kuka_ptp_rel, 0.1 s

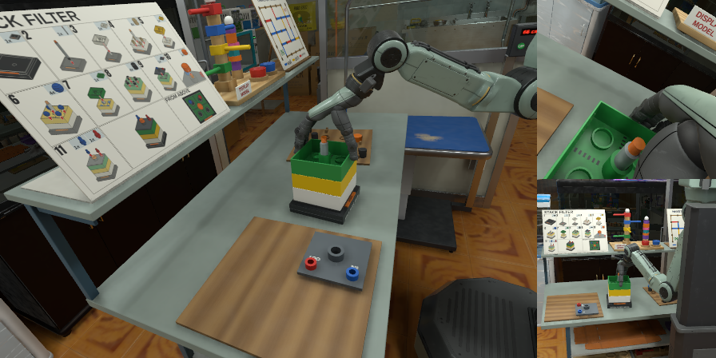R joints -31 12 106 -11 -82 30, 580 281 160, -1 15 -99, 100 2 -1, 115, tips 20 -17 145, 28 130 147, 6 128 149, -16 128 145. Torso joints 796. Base. Camera 316 914 494, 50 -70 -50, -85 -52 -12

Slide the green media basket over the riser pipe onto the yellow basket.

SET_thumb({thumb_x 0.0, thumb_y -1.5, thumb_z -0.5})
SET_index({index_x 0.0, index_y 1.5, index_z -1.1})
SET_middle({middle_x 0.0, middle_y 1.2, middle_z -0.9})
SET_ring({ring_x 0.0, ring_y 1.2, ring_z -0.1})
